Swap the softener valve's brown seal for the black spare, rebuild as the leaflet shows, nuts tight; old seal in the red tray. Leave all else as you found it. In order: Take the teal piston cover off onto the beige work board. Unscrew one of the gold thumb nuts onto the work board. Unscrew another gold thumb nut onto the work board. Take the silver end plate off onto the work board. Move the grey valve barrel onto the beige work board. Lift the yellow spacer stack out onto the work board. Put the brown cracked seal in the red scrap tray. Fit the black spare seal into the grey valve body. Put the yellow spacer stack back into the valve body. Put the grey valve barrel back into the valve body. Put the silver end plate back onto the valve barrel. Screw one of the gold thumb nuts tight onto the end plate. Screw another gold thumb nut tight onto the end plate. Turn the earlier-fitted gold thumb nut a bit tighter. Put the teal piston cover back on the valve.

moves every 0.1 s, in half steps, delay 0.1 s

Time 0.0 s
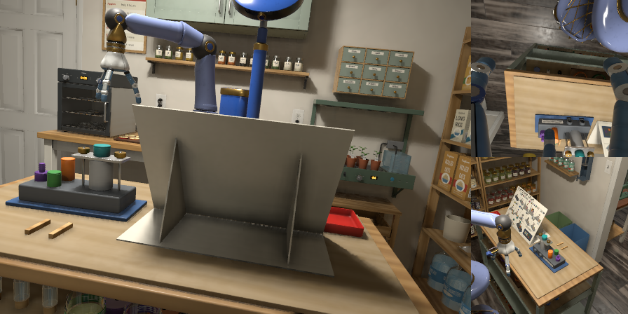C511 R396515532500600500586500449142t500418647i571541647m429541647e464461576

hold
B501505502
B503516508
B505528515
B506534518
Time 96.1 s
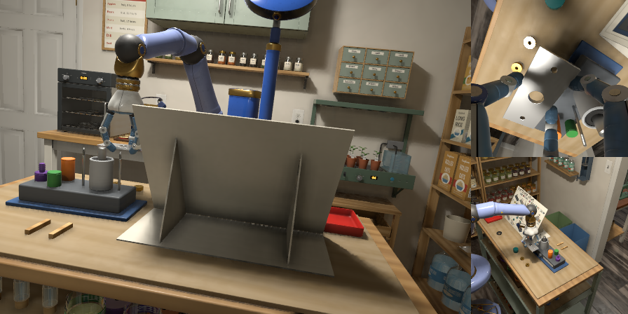C511 R430546467499600499491499400057t500455646i530518646m477517646e458467542

R503590542
R501580524
R502564512
R501548504
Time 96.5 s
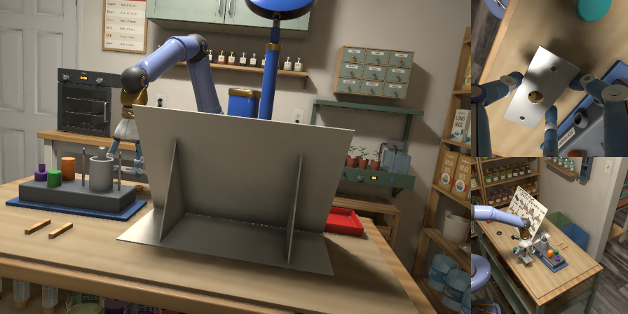C511 R431566477500600500491500400057t500454646i530517646m477516646e458467544

R500532502
R500520500
R500508500
R500502500
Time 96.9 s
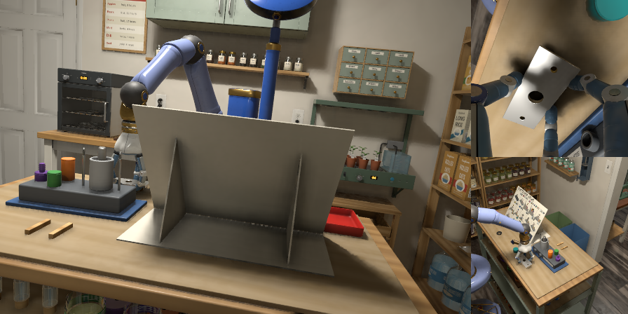C511 R431573477500600500491500400057t500454646i530517646m477516646e456468542

hold
hold
Rt500508499i499496499m503495498
R500500500t500501500i499500500m500500501
Rt500499500i501501500m499500500
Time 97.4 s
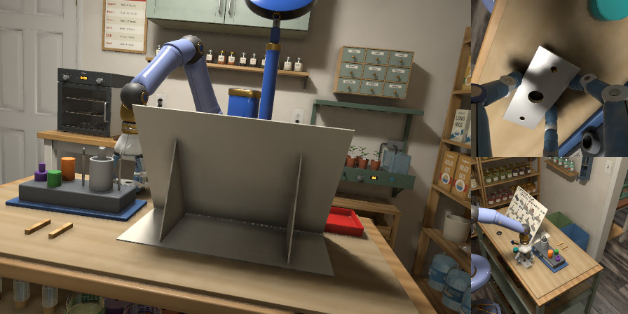C511 R431573477500600500491500400057t500454646i530517646m477517646e456468543

Rt500499500i502501500m498500500
Rt500498500i503501500m497500500
Rt500498500i503501500m497501500
Rt500494500i508504500m488504500
Rt500495500i508504501m484506500
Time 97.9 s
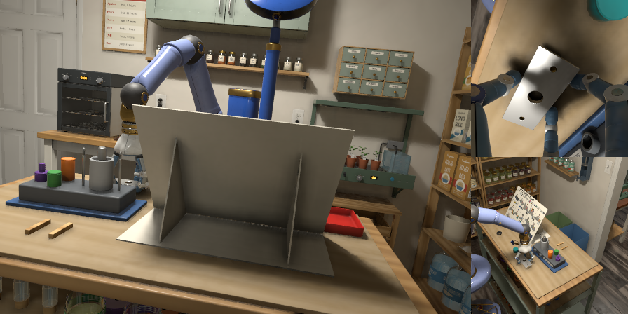C511 R431573477500600500491500400064t500450647i533519646m474519646e456468542

Rt500498500i506504501
Rt500502500
R500492500t500504500m497501500
R500480500t500505500
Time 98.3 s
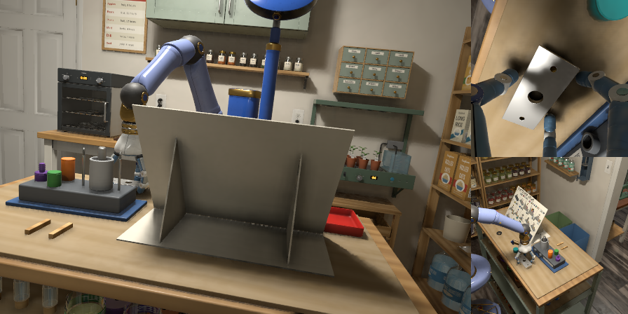C511 R431573478500600500491500400081t500448647i540523647m460524646e456468542

R500460500500494500500t500504500i501500500
R500436498500484500500
R499414494500470500500
R498398488500456500500
